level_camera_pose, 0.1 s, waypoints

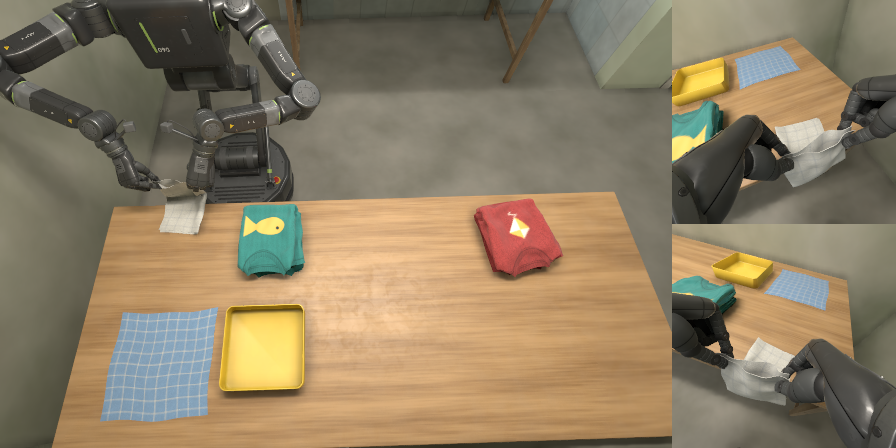R -563 963 586, 43 89 13, 1 14 -99, 0, tips 14 41 125, 16 54 126, 6 45 63, -10 43 56, -22 42 51. L -456 963 584, -44 89 12, -1 -14 99, 0, tips 15 -39 125, 17 -52 126, 7 -45 63, -10 -43 56, -22 -42 51. Base. Camera 1074, -1 91 42, 100 1 0
R359741397543589513501514401000t500500500i500500500m500500500r500500500l500500500 L386741396456589512499486599000t500500500i500500500m500500500r500500500l500500500 B500500500

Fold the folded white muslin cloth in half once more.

R358747390544588519500521402000t503523491i505475488l501499501 L386747388456586525501473596001t503476490i504523490l501501501
